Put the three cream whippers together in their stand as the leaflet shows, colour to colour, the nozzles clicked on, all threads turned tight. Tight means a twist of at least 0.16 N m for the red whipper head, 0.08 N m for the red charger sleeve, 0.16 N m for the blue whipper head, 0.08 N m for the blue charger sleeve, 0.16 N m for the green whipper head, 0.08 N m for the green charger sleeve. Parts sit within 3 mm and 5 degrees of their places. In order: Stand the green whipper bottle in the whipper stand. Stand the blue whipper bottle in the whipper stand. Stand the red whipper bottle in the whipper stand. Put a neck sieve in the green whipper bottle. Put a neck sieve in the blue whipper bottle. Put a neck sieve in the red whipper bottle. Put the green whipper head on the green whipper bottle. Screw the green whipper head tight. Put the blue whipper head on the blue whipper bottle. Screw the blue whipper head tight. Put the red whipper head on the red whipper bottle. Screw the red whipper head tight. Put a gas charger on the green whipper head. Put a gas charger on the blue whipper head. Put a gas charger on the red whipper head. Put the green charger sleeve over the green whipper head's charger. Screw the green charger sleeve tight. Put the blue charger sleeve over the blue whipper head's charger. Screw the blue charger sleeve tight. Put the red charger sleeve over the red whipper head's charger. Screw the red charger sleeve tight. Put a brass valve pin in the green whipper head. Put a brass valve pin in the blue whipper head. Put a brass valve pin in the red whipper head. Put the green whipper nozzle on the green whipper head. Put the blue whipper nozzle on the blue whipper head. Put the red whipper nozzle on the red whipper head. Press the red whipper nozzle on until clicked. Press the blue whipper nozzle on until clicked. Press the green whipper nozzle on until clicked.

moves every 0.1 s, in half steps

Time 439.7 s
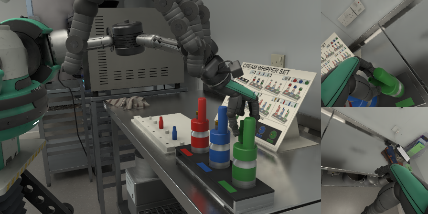C514 R492505326500600500599500486096t515488623i521606624m504606625r487607622l472604602e412511293 L547562434503600501409503459019t514471625i524437626m506436626r490457556l478458551e474505494

L499442502t501506500m500495500r500502506l501502505
L495412509t501503500r500502504l500501504
L491396520i500499500r500502507l501501506e485450519
L481400547
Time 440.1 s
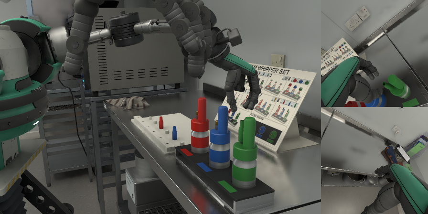C514 R492506326500600500599500486096t515488623i521606624m504606625r487607622l472604602e412511293 L546544436503600501409503459028t515475625i524431626m506432626r490460562l478460556e473499496

L473420574r500501505l501501504
L464452597499498502500
L460482608
L458506612e446508596
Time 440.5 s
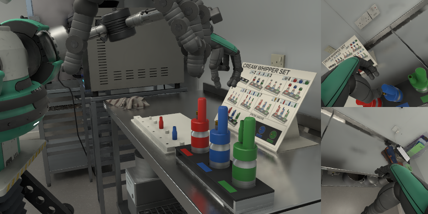C514 R492505326500600500599500486096t515488623i521606624m504606625r487607622l472604602e413512293 L539536456503600501409503458028t515475625i524432626m506432626r490460566l479461559e465495512

L458518612501500503500e439512592
L457522611e432516588
L457524611501498503500e426520583
L457522611499498502500
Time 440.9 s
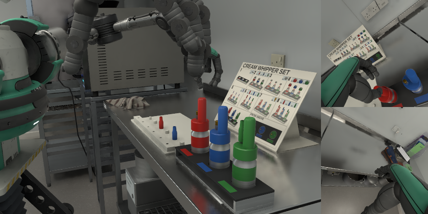C514 R492506326500600500599500486096t515488623i521606624m504606625r487607622l472604602e412511293 L530540478502600501409502458028t515475625i524432626m506432626r490460566l479461559e452498530

L459522610
L459522610
L458522612501498503500
L457522611
